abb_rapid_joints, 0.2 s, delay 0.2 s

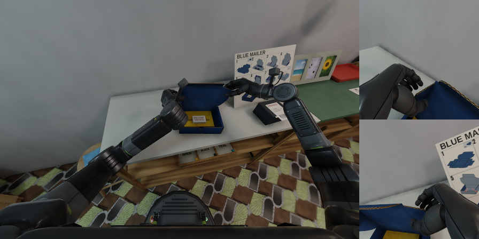R joints 38 47 -19 93 85 -52 37, 576 -234 985, 10 84 -53, 99 -10 3, 30, tips 15 24 125, 21 70 125, 4 69 125, -13 70 121, -28 72 110. L joints 45 9 -53 111 -18 -93 125, 552 1 981, 71 -49 -51, -57 -82 -2, 30, tips 15 -24 124, 21 -69 125, 4 -69 126, -13 -70 121, -27 -72 109. Torso joints 274. Base. Head 0 48. Camera 98 -2 1358, 63 0 -78, 0 -100 0
T_ROB_R: MoveAbsJ [37.8,46.7,-19.0,92.5,84.5,-52.1,36.6], vmax, fine, tool0;
T_ROB_R: g_MoveTo 30.2;
T_ROB_R: Set_thumb [15.0,24.2,124.6];
T_ROB_R: Set_index [20.9,69.7,125.2];
T_ROB_R: Set_middle [3.9,69.3,125.3];
T_ROB_R: Set_ring [-12.7,69.6,121.3];
T_ROB_R: Set_little [-27.7,72.1,109.6];
T_ROB_L: MoveAbsJ [44.5,9.4,-53.5,111.0,-18.2,-93.3,125.0], vmax, fine, tool0;
T_ROB_L: g_MoveTo 30.3;
T_ROB_L: Set_thumb [14.5,-24.2,124.4];
T_ROB_L: Set_index [21.0,-69.4,125.3];
T_ROB_L: Set_middle [3.6,-69.5,125.6];
T_ROB_L: Set_ring [-12.8,-70.4,121.3];
T_ROB_L: Set_little [-27.1,-72.2,109.2];
Set_torso [273.9];
Set_base [0.0,0.0,0.0];
Set_head [-0.1,47.9];

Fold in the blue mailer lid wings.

T_ROB_R: MoveAbsJ [37.8,46.4,-19.2,92.5,84.2,-51.9,36.7], vmax, fine, tool0;
T_ROB_R: g_MoveTo 24.3;
T_ROB_R: Set_thumb [15.0,28.2,124.5];
T_ROB_R: Set_index [20.9,66.7,125.2];
T_ROB_R: Set_middle [3.9,65.3,125.3];
T_ROB_R: Set_ring [-12.7,66.6,121.3];
T_ROB_R: Set_little [-27.7,68.1,109.6];
T_ROB_L: MoveAbsJ [44.5,9.3,-53.4,110.6,-18.3,-92.8,125.1], vmax, fine, tool0;
T_ROB_L: g_MoveTo 23.4;
T_ROB_L: Set_thumb [14.5,-28.2,124.4];
T_ROB_L: Set_index [21.0,-65.4,125.3];
T_ROB_L: Set_middle [3.6,-64.5,125.6];
T_ROB_L: Set_ring [-12.8,-67.4,121.3];
T_ROB_L: Set_little [-27.1,-68.7,109.2];
Set_head [0.0,47.9];
